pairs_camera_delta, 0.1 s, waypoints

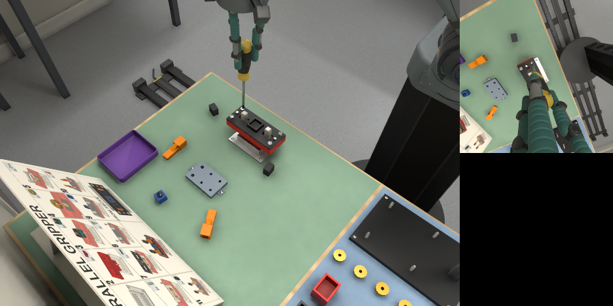R 28 -209 842, 3 58 82, 45 -74 50, 34. Base. Camera 809, -3 -57 -82

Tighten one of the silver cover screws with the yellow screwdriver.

position x=-1 y=+3 z=+5 rotation rx=+0.9 ry=+14.9 rz=+21.3 grip=-12 | base forward=+0 left=-1 turn_left=+0.0
